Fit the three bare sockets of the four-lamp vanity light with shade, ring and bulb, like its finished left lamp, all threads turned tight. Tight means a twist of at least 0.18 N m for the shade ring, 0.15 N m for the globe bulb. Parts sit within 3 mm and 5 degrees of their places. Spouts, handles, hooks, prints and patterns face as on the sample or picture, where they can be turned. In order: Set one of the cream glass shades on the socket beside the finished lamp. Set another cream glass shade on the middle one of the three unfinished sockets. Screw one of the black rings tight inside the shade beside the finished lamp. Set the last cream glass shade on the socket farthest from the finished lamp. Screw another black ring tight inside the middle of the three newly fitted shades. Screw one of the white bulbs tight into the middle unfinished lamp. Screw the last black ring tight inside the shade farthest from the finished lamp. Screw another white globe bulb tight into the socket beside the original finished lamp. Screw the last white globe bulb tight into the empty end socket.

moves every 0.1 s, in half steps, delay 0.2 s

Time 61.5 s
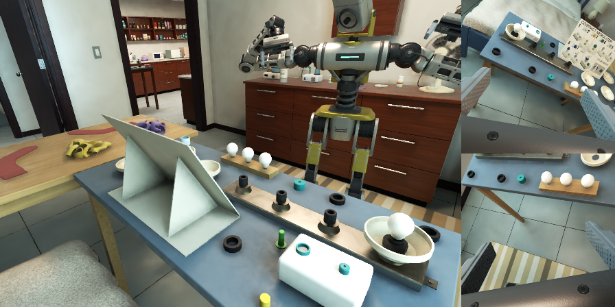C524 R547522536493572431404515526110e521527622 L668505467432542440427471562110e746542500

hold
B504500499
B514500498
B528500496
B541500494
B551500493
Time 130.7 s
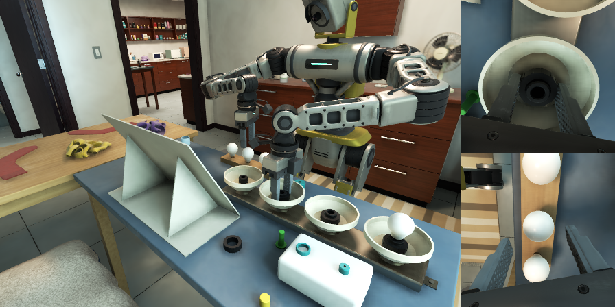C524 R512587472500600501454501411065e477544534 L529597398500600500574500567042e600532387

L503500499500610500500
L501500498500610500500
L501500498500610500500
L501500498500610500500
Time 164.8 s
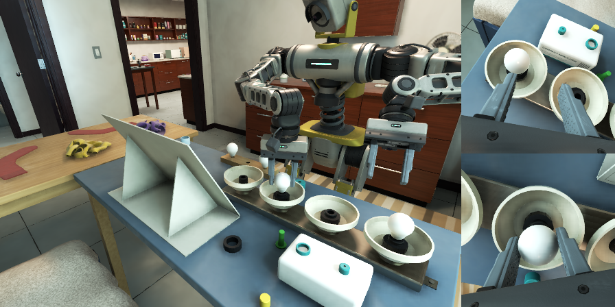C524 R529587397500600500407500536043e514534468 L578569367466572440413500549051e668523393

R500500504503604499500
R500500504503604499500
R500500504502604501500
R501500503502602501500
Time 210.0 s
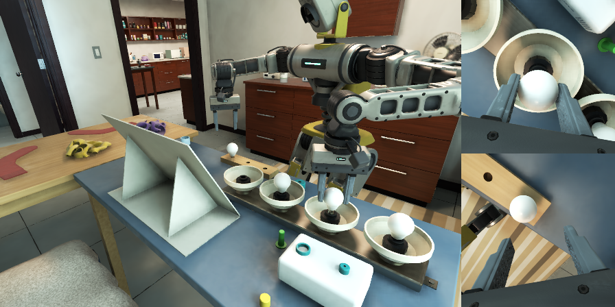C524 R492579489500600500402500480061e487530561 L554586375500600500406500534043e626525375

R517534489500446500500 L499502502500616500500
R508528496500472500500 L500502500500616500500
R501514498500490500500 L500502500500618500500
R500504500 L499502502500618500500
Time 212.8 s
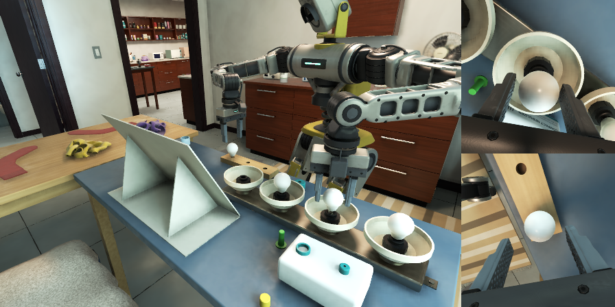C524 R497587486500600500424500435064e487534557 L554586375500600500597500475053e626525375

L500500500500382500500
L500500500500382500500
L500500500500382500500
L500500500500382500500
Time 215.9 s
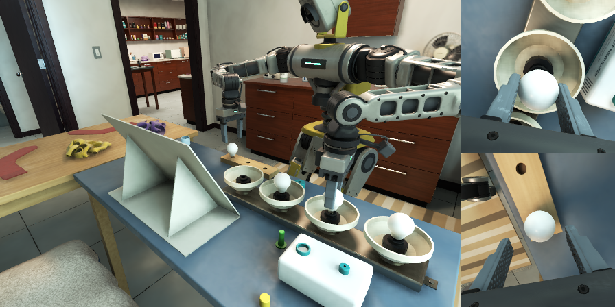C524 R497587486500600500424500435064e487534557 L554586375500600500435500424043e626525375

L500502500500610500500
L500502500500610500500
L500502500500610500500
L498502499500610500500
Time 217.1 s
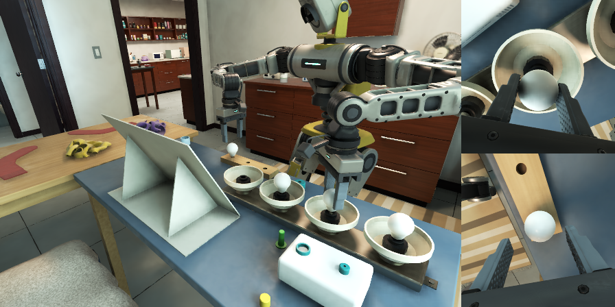C524 R497587486500600500424500435064e487534557 L554586375500600500506500600043e626524375

L497502501500610500500
L497502501500610500500e498496499
L497502501500610500500
L499502502502610501500
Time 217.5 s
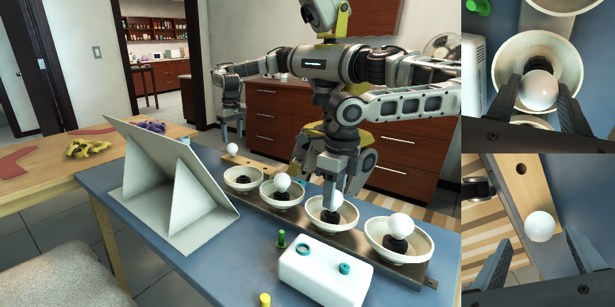C524 R497587486500600500424500435064e487534557 L554586374500600499578500563043e626525375

L499502502501612498500
L499502502501612498500
L499502502500610500500
L499502502501610498500
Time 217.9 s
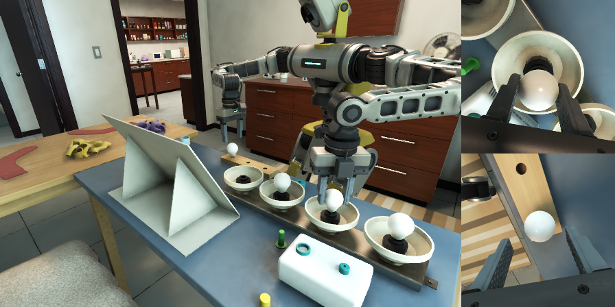C524 R497587486500600500424500435064e487534557 L554586374500600499599500484043e626524375

L499502502501608498500
L499502502500594500500e496494499
L499502502500576500500
L499502502500554500500
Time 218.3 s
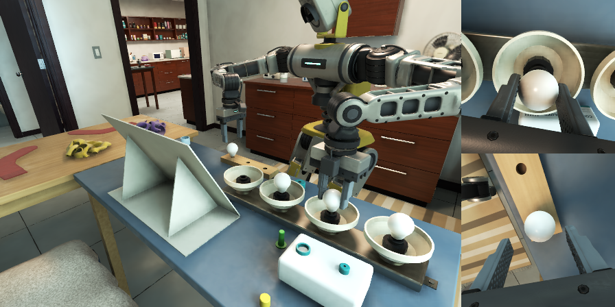C524 R497587486500600500424500435064e487534557 L554587374500600500556500417043e626525375

L499502502500532500510
L500502500500506500500
L500502500500482500500
L500500500500454500500
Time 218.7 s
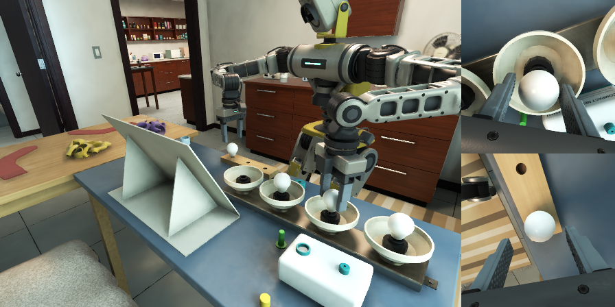C524 R497587486500600500424500435064e487534557 L554587375500600500525500403053e626524375

L500498500500428500500
L500498500500406500500
L500500500500390500500
L500500500500384500500
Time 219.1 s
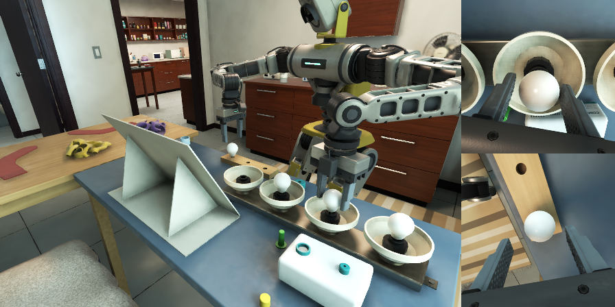C524 R497587486500600500424500435064e487534557 L554587375500600500562500422053e626524375

L500500500500382500500
L500500500500382500500
L500500500500382500500e498496499
L500500500500382500500
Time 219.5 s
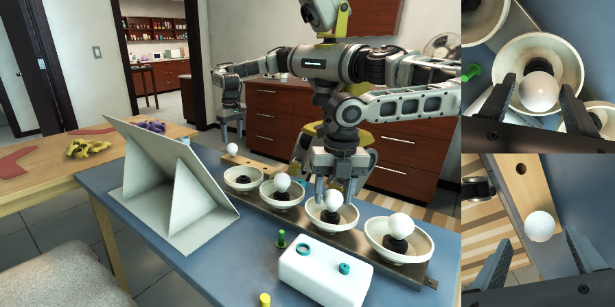C524 R497587486500600500424500435064e487534557 L554587375500600500599500486053e626525375

L501500498500382500500
L501500498500382500500
L500500500500382500500
L500500500500382500500
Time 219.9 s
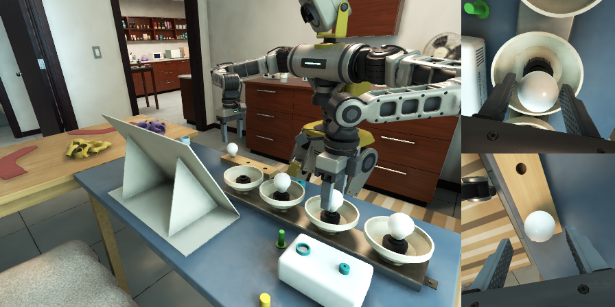C524 R497587486500600500424500435064e487534557 L554587375500600500564500576053e626524375

L500500500500384500500
L500500500500382500500e498496499
L500500500500382500500
L500500500500382500500
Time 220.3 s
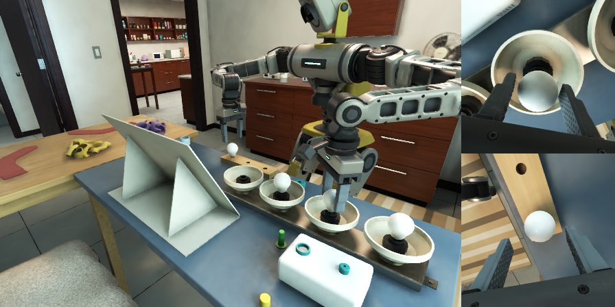C524 R497587486500600500424500435064e487534557 L554587375500600500481500598053e626525375

L500502500500382500500
L500500500500382500500
L500500500500382500500
L500500500500382500500
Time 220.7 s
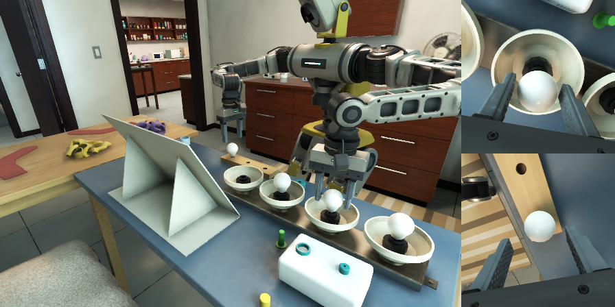C524 R497587486500600500424500435064e487534557 L554587375500600500412500547053e626525375

L500500500500382500500e496494499
L500500500500382500500
L500498500500386500500
L502500501501400498500
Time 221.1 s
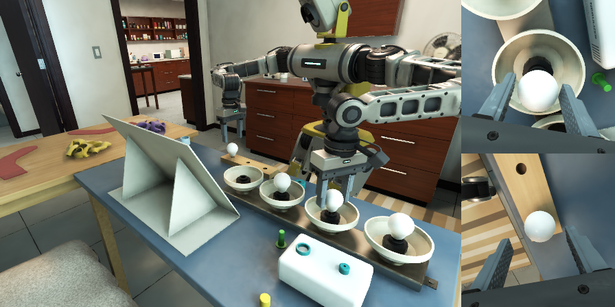C524 R497587486500600500424500435064e487534557 L554587375500600500404500471053e626525375

L500502500500418500486
L500500500500444500500
L500500500500466500500
L500500500500484500500
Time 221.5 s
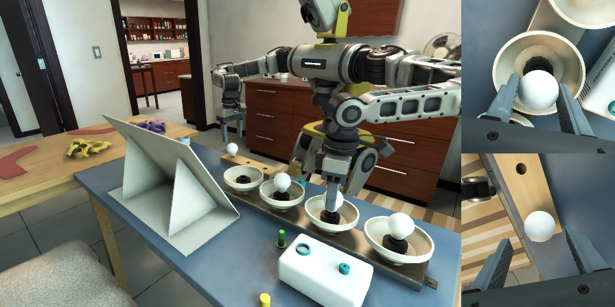C524 R497587486500600500424500435064e487534557 L554587375500600500455500411043e626525375

L500500500500496500495
hold
hold
L500500500500534500500
L500500500500572500500
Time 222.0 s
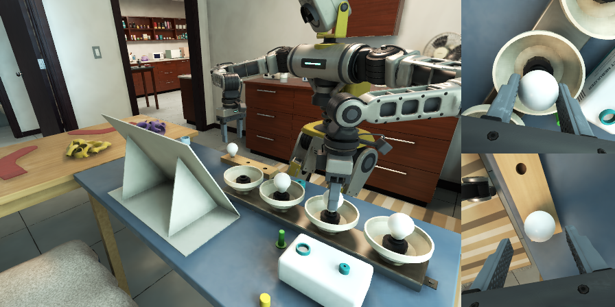C524 R497587486500600500424500435064e487534557 L554587375500600500465500406043e626525375

L500500500500594500500
L500500500500604500500
L500500500500608500500
L500500500500610500500
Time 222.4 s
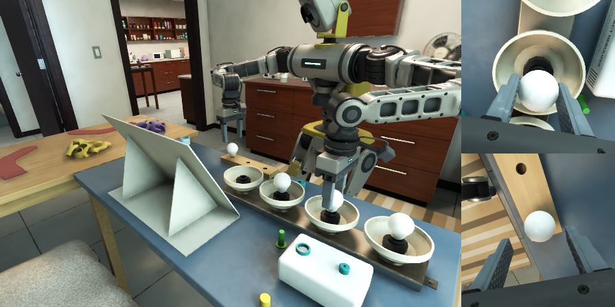C524 R497587486500600500424500435064e487534557 L554587375500600500421500439043e626525375

L500500500500610500500e498496499
L500500500500610500500
L500500500500612500500
L500500500500612500500
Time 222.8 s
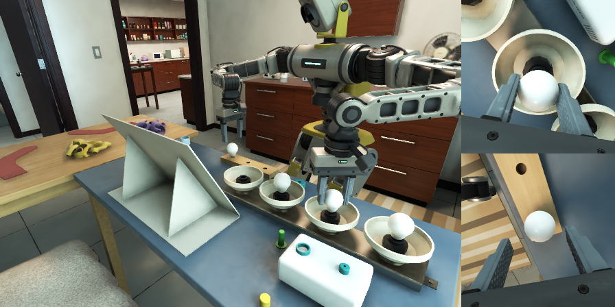C524 R497587486500600500424500435064e487534557 L554587375500600500401500517043e626525375

L498500499500610500500
L498500499500610500500
L498500499500610500500e496494499
L498500499500610500500
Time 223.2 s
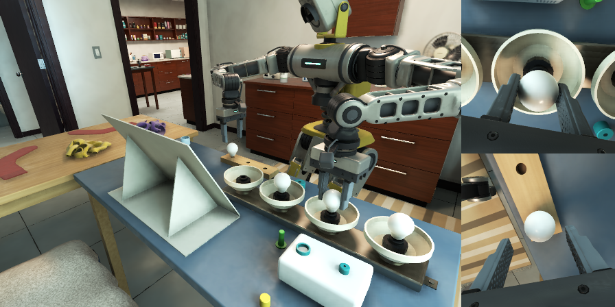C524 R497587486500600500424500435064e487534557 L554587375500600500447500585043e626525375

L497500501500610500500
L497500501500610500500
L497500501500610500500
L497500501500612500500
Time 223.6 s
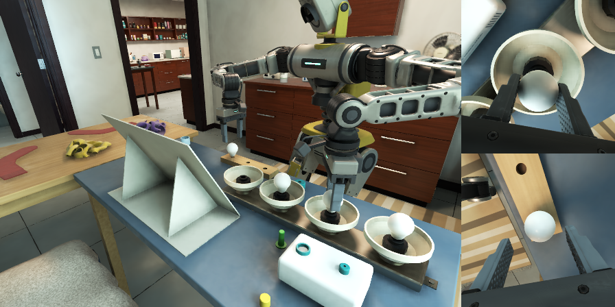C524 R497587486500600500424500435064e487534557 L554587375500600500517500599043e626524375

L497500501502612501500
L499500502502610501500
L499500502500610500500
R500502500 L499500502500610500500e498496499
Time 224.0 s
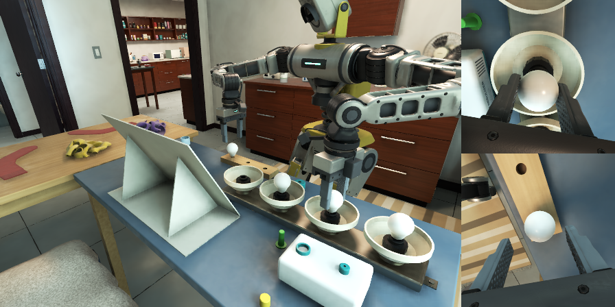C524 R497587486500600500424500435064e487534557 L554587374500600500590500544043e626525375

R498510499 L499500502500610500500
R499520497500498500497 L499500502500608500500
R499528497 L499500502500598500500
R499534497 L499500502500584500500
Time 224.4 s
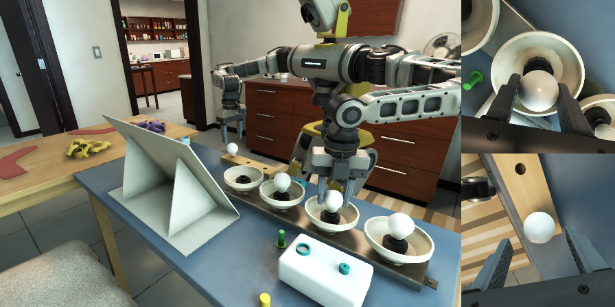C524 R497589485500600500424500435064e487534557 L554587374500600500593500464043e626524375

R498534499 L498500499500572500500
R500528500 L498500499500558500500
R500524500 L499500502500546500500
R500518500 L499500502500534500500
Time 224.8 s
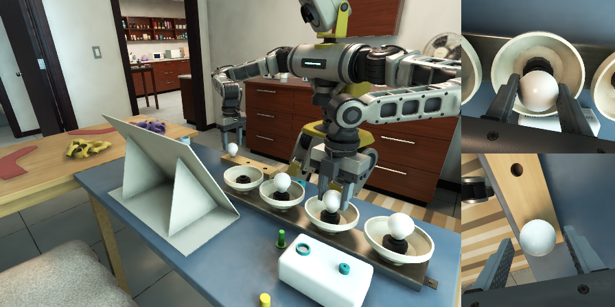C524 R497595485500600500424500435061e487537556 L554587374500600500559500419044e626524375

R500510500 L500500500500520500500
L497500501500510500500
hold
hold
